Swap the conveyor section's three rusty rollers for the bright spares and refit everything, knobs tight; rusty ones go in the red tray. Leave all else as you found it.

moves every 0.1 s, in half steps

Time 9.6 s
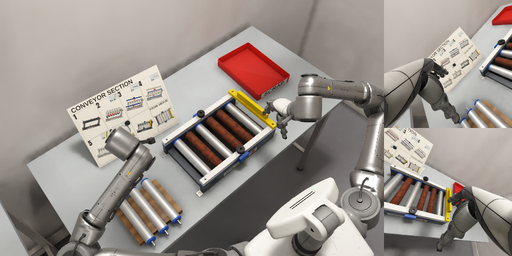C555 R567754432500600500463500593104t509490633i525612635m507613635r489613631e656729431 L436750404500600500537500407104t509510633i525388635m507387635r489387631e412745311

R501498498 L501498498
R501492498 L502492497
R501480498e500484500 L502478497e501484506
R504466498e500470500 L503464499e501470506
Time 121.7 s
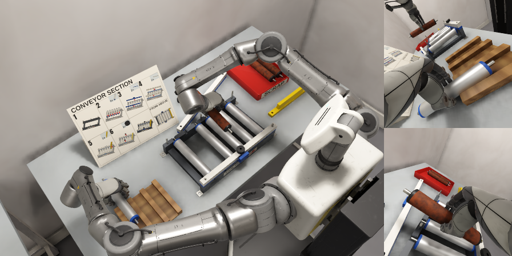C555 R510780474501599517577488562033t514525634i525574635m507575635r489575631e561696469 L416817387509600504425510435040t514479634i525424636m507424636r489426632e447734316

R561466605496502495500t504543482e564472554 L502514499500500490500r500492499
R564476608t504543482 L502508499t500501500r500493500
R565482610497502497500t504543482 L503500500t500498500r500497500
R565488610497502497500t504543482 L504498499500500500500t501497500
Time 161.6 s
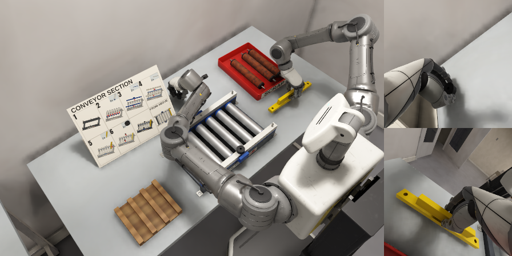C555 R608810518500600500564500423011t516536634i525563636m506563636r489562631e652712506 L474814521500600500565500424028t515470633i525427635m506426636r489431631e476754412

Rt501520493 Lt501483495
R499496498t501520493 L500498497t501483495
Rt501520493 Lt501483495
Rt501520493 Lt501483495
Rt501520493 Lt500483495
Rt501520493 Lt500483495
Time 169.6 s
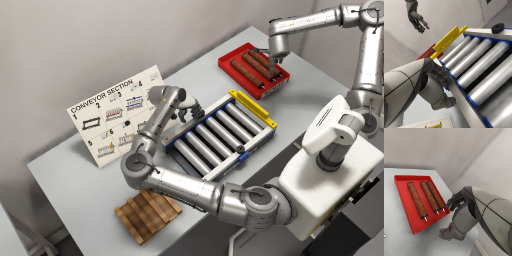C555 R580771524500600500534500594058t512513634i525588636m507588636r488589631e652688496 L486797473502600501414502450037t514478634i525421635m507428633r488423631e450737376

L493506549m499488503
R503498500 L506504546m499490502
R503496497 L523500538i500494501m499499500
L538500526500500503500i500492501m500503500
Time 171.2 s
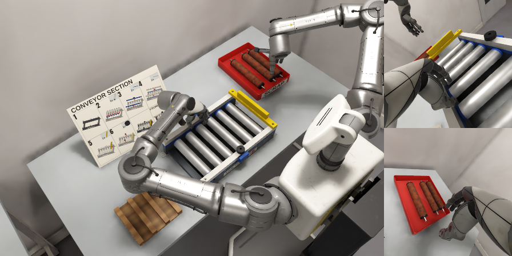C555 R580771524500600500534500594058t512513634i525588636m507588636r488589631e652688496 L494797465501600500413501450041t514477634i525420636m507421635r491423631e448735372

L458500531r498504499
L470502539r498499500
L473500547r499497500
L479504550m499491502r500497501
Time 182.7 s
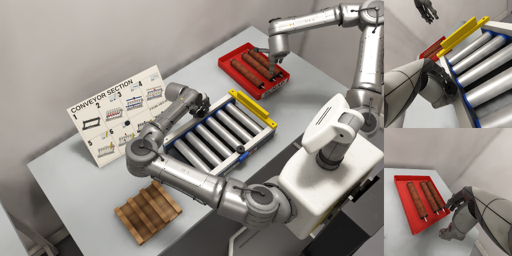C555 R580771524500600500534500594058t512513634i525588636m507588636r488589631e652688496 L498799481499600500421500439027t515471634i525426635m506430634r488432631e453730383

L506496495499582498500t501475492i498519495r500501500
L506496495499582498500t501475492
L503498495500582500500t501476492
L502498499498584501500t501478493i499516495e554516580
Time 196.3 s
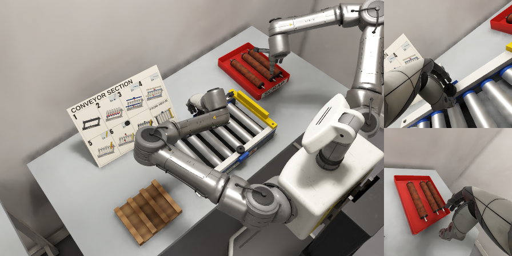C555 R580771524500600500534500594058t512513634i525588636m507588636r488589631e652688496 L499798480500600500564500424041t514478634i525421635m506421635r488420631e458730393

L500498497
Lt500499500i500501500m500501500r500501500
Lt501496500i500504500m500505500r500505500
Lt501493500
Lt500497500i500504500m500505500r500505500
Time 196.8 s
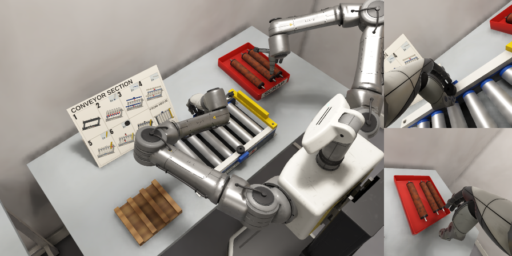C555 R580771524500600500534500594058t512513634i525588636m507588636r488589631e652688496 L499798480500600500564500423033t515474634i525425635m506425635r488424631e458730393

Lt500502500i500504500m500505500r500505500
Li500504500
Lt500492499i500503499m500502499r500504500
Lt502475494i499511497m500505498
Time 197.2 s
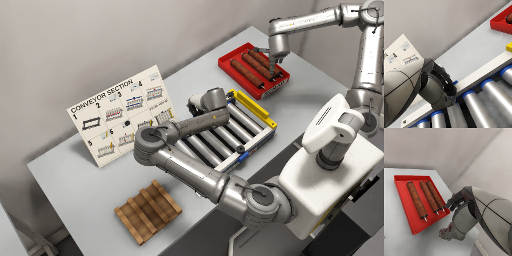C555 R580771524500600500534500594058t512513634i525588636m507588636r488589631e652688496 L499798480500600500564500424032t514475634i525428635m506428635r489429631e458730393

Lt504461486i498519493m500510496
Lt504460483i497521492m500512495
L499498498500502500500t504461484i497523492m500514495r500501500
L499498498500516500500t504463485r500502500
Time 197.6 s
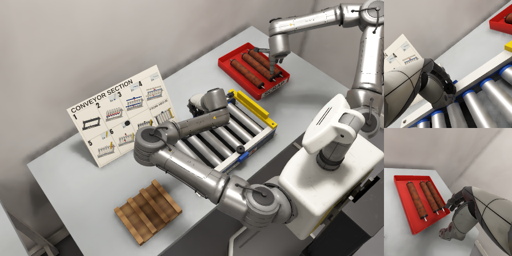C555 R580771524500600500534500594058t512513634i525588636m507588636r488589631e652688496 L499798480500600500563500422028t515471634i524428635m506427635r489431631e458730393

L499498498500536500500t503465487i498521493m500513496e484494474
L499498498502558499500t502470490i499517495m500511497
L500498500502572499500t502475492i499514496m500508497
L502498499502580499500t501479494i499512497m500505498e481486457
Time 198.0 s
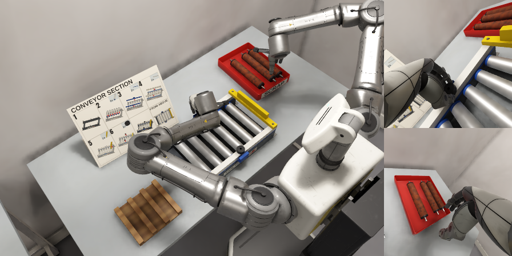C555 R580771524500600500534500594058t512513634i525588636m507588636r488589631e651687497 L499798480500600499525500403027t515472634i525428635m506429635r489432631e454729385

L502498499500582500500t500482495i499510497m500504498
L502498499500582500500t500485496i499508498m501504499
L503498497500582497500t500486497i499510498
L500498497500576497500t500483496i499512497m501505499
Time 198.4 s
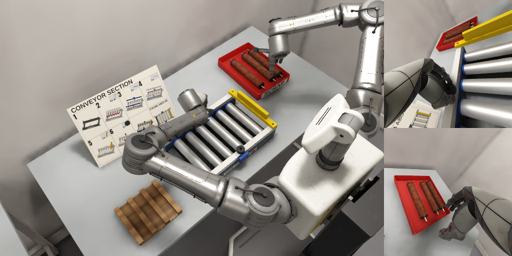C555 R580771524500600500534500594058t512513634i525588636m507588636r488589631e652688496 L499799480499600499466499406028t515472634i525427635m506428635r489432631e453721381

L497496500502570499500t501478494i499514496m500507497
L500498500500570500500t501478493e505520519
L503496497500576500500t500483495i499512496m500504498
L503496495499580498500t500482495i498513496
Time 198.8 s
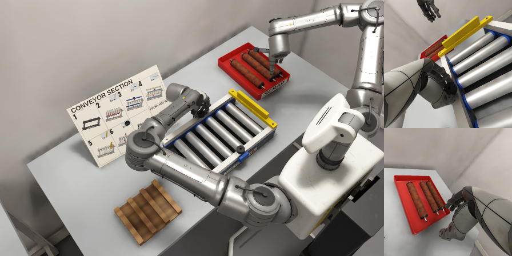C555 R580771524500600500534500594058t512513634i525588636m507588636r488589631e652687497 L498798480499600500424500435027t515472634i525427635m505430634r489432631e454722384

L505496496499582498500t500480494i498514496
L505498496497582500500t500479494i498516496m501505499
L505498493498582501500t500480494i499515496m501504499e538540567
L504498492498584501500t500477493i499517495m501505499e546530576
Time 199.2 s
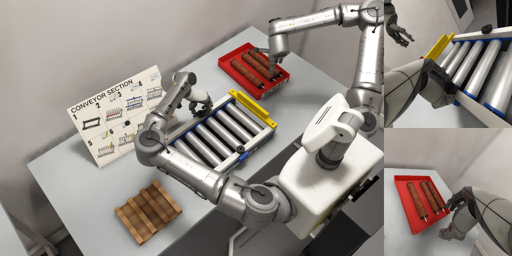C555 R580771524500600500534500594058t512513634i525588636m507588636r488589631e652687497 L499798480500600501401500488028t515471634i525427636m506429635r489432631e458733394

L502498496498582501500t500477493e554520580
L502500496498582501500t500478493i499515495
L499500493497582503500t499480494i499515496m500504498e565506578
L499500493497572503500t499480494i499515496m500503499
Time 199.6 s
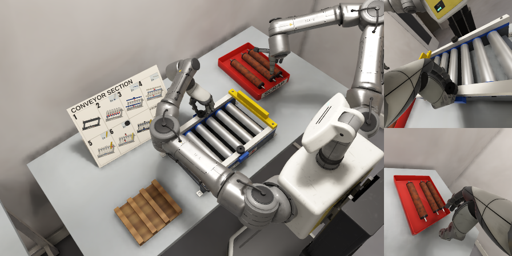C555 R580771524500600500534500594058t512513634i525588636m507588636r488589631e652687496 L499798481501600501411501545026t515471634i525427635m506431634r489432631e469736408

L498498491498556504500t499481494m500501499e549496551
L495498491498536504500t499481495i499514496
L495498491498518504500t498482495m501501500
Lt498481494m501503499
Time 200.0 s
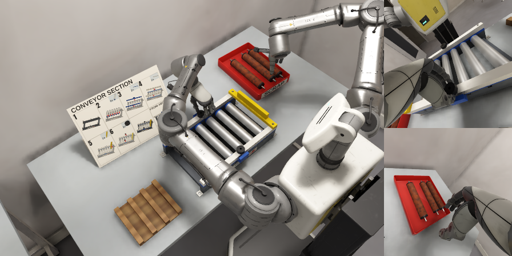C555 R580771524500600500534500594058t512513634i525588636m507588636r488589631e652687496 L499798481501600500422501563028t515472634i524427635m506429635r489432631e475735414

Lt499479494
Lt498480494
Lt498479494m500504499
Lt498480494
Lt499491498i500507499m500502500
Lt500501500i500499500m500500499
Lm500499500r500499500
hold
Lt500500499i500499500m500499500r500498500
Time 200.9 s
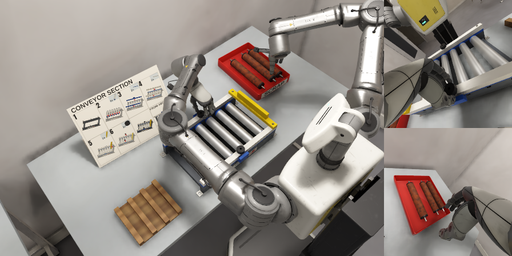C555 R580771524500600500534500594058t512513634i525588636m507588636r488589631e652687496 L499798480500600500423500564032t515474634i525425636m506428635r489431631e476735414

Lt500501500i500499500m500498500r500498500
Lt499505500i500495500m500494500r500494500
Lm500493500r500491500
Lt500503500i500497500r500491500
Lm500498500
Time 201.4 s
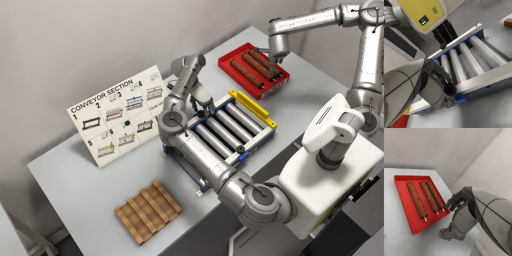C555 R580771524500600500534500594058t512513634i525588636m507588636r488589631e652687496 L499798480500600500423500564042t514478634i525420636m506421635r488422631e476735414

L500498497500492500500i500501500
L500498497500478500500
L499498496500454500500
L499498496502428499500e450498450
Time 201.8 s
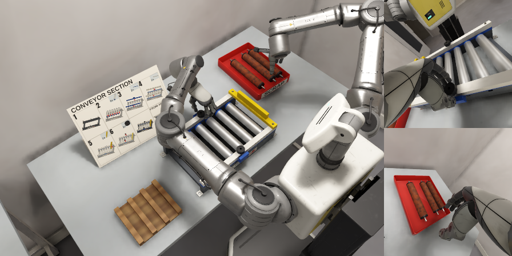C555 R580771524500600500534500594058t512513634i525588636m507588636r488589631e652687496 L499798480500600500416500554042t514478634i525421636m506420635r488420631e472735411

L499498496502410499500
L498498494502402499500e437484425
L499498496502402499500
L499496496502404499500e455462428
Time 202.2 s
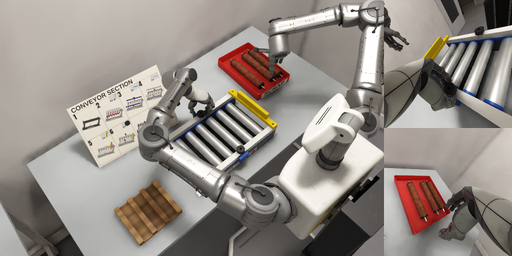C555 R580771524500600500534500594058t512513634i525588636m507588636r488589631e652687496 L499798480499600499401499483041t514478634i525421636m506420635r488420631e460731396

L502496496503422497500
L502496496503446497500
L500498497503470497500
hold
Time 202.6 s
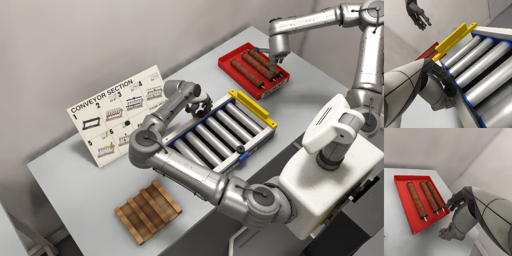C555 R580771524500600500534500594058t512513634i525588636m507588636r488589631e652688496 L499798480500600499417500444041t514478634i525421636m506420635r488420631e455724387

L500500497502496499500
hold
hold
Lt500501500i500501500
Lt500497501i500505500m500503500r500503500
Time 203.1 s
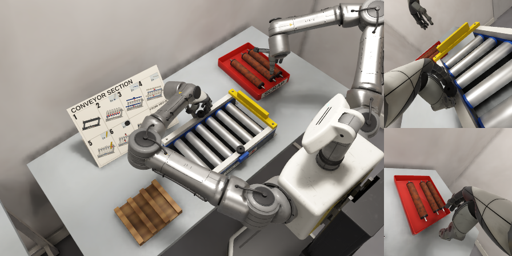C555 R580771524500600500534500594058t512513634i525588636m507588636r488589631e652688496 L499798480501600500419501442041t514478634i525421636m506420635r488420631e455724386

Lt501494501i500506500m500505500r500505500
Lt501496500i500506500
Lt501495500i500504500m500505500r500505500
Lt500499500i500501500m500505500r500504500
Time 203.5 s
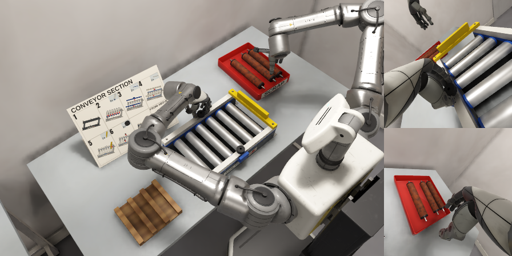C555 R580771524500600500534500594058t512513634i525588636m507588636r488589631e652688496 L499798480501600500419501442033t514475634i525427636m506426635r489425631e455724386

Lt501489497i500506498m500502499r500506500
Lt503473492i499515495m500504498
Lt504462485i498521492m500508496
L502496496501510502500t504465487i497520493
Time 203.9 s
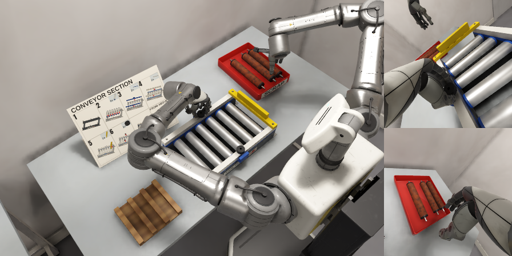C555 R580771524500600500534500594058t512513634i525588636m507588636r488589631e652688496 L499798480501600500419500442029t515472634i525428635m506427635r489431631e455724386

L502496496501524502500t504465487i497521493m500509497r500501500
L503496497500542500500t503467488e513532533
L502498499498558501500t503470490i498520494m500507498
L503498497498568501500t502474492i499518495m500505499
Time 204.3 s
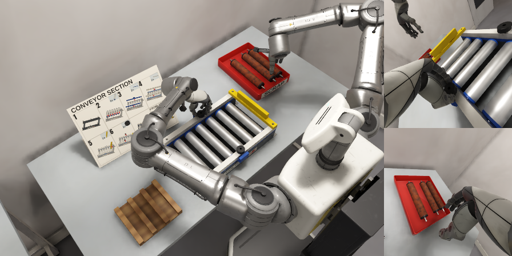C555 R580771524500600500534500594058t512513634i525588636m507588636r488589631e652687497 L499798480500600500406500467027t515471634i524427636m506429634r489432631e457729391

L503498495500572500500t501478493i499516495m500503499e539530561
L503498495500574500500t501482495i500515496m500502499
L503498497498574501500t500485496i499512497m501502499
L502498496498574501500t500487497i499511497
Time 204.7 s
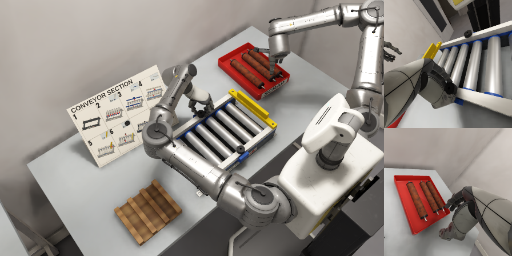C555 R580771524500600500534500594058t512513634i525588636m507588636r488589631e652687496 L499798480500600501401500511028t515471634i525427636m506428635r489432631e465734403

L502498496498574501500t500486497i499513497e561508569
L502498496498564501500t500484496i498514496m500503499
L502498499500548503500t501480495i498515496m500505499
L499500496500530503500t501479494
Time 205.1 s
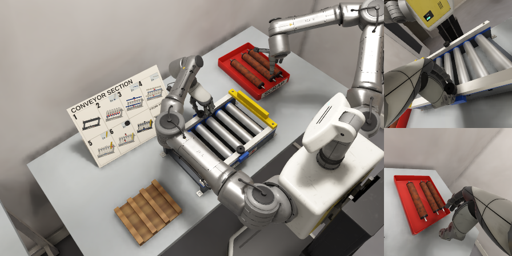C555 R580771524500600500534500594058t512513634i525588636m507588636r488589631e651687497 L499798480501600500419500559028t515472634i525427636m506428635r489432631e474735413

L499498496498514501500t501480494
Lt500481495m500503499
Lt500482495i499514496
L499500496501502502500t500483495m500502499
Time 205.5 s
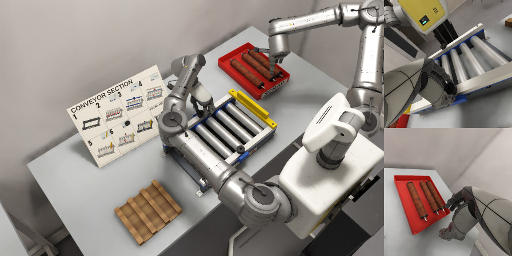C555 R580771524500600500534500594058t512513634i525588636m507588636r488589631e651687497 L499798480501600500422501563028t515471634i524427636m506428635r489432631e476736415

Lt500484496
Lt500484496
L499498496500510500500t500483496
L499498496500524500500t500483495
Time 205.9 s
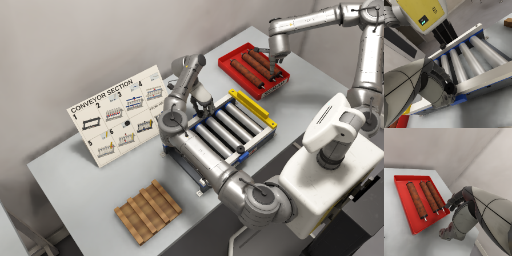C555 R580771524500600500534500594058t512513634i525588636m507588636r488589631e651687497 L499798480500600500424500565028t515472634i524427636m506428634r489432631e476736415

L499498496500534500500t500483495
L500498497500536500500t499483495e533494528
Re493502501 L503498497501528502500t499482495i499515496m501504499e529484523
L503498497t499480494i499516495m501506498
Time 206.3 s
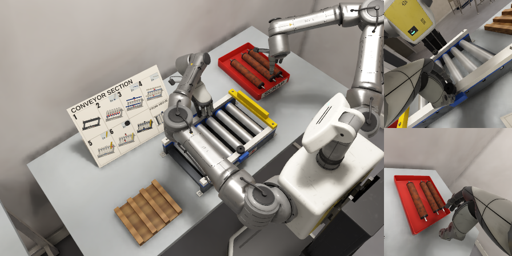C555 R580771524500600500534500594058t512513634i525588636m507588636r488589631e651687497 L499798480500600500440500580028t515471634i524427636m506427635r489432631e480734418

L502498496500506500500t500479494i499517495e514492514
L502498496500504500500t499479494
Lt499479494
Lt499479494
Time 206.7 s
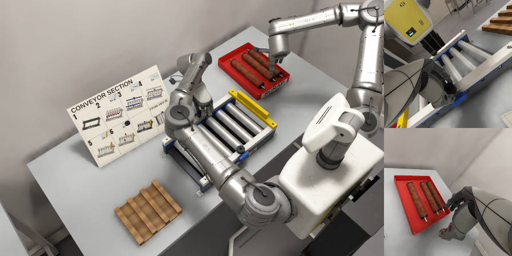C555 R580771524500600500534500594058t512513634i525588636m507588636r488589631e651687496 L499798480500600500441500581028t515471634i525427636m506427635r489432631e481732419

Lt499480494i498515495
Lt499490498i499507498m500503499
Lt500501500i500500501m500500501
Li500499500m500499500r500499500
L500498497
Lt500500499i500499499m500498499r500498500
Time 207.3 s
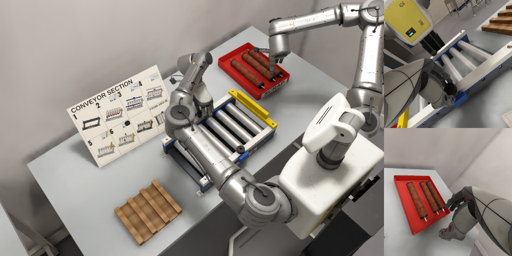C555 R580771524500600500534500594058t512513634i525588636m507588636r488589631e651687496 L499798480500600500442500582032t515473634i525425636m506426635r489431631e481732419

Lt500501500i500499500m500498500r500498500
Lt499505500i500495500m500494500r500494500
Lt499508500i500490499m500491500r500488500
Lt498510500i499489499m500489500r500487500
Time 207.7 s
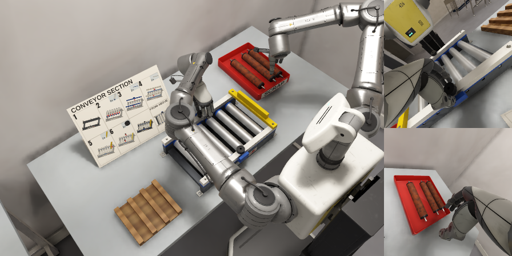C555 R580771524500600500534500594058t512513634i525588636m507588636r488589631e651687496 L499798480500600500442500582042t514478634i525420636m506420635r488425631e481732419

Lt499509500i499491500m501491501r500486500
hold
Lm500498500
hold
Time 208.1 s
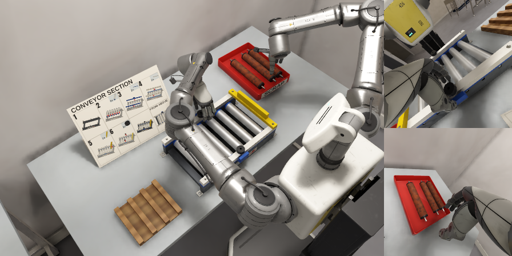C555 R580771524500600500534500594058t512513634i525588636m507588636r488589631e651687496 L499798480500600500442500582059t513486634i525411636m506411635r488411631e481732419

hold
hold
L501496494
L501486494
L500472497
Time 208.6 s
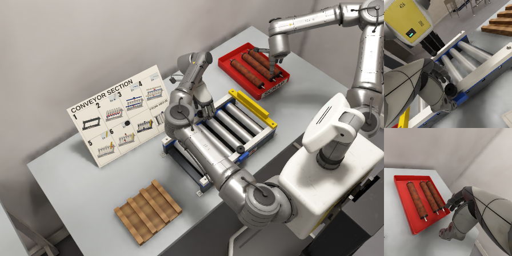C555 R580771524500600500534500594058t512513634i525588636m507588636r488589631e651687496 L499797480500600500442500582059t513486634i525411636m506411635r488411631e481732419

L499456486500486500500
L497446464500464500500
L492444439500440500500e421460420
L490446421500420497500e404452387
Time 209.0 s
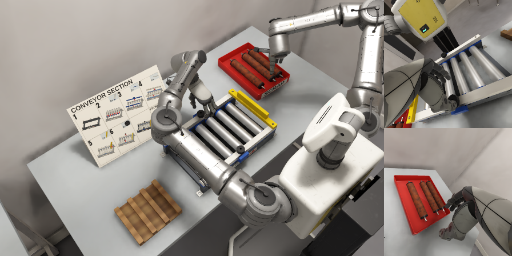C555 R580771524500600500534500594058t512513634i525588636m507588636r488589631e651687496 L498786472498600500420499560059t513486634i524411636m506411635r488411631e471725409

L488448412500410497500e405448363
L490448411500408497500e418450353
L492450414500410497500e437446348
L492452417499412496500e455446349
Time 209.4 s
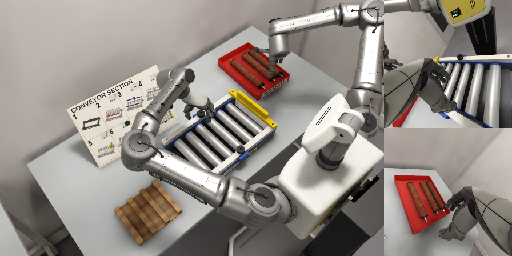C555 R580771524500600500534500594058t512513634i525588636m507588636r488589631e652687496 L496776454498600500400498498059t513486634i524411636m506411635r488411631e453712378

L493460431499426496500e474456375
L497472451502450496500e488470415
L499484473500474497500
L500494490499488498500
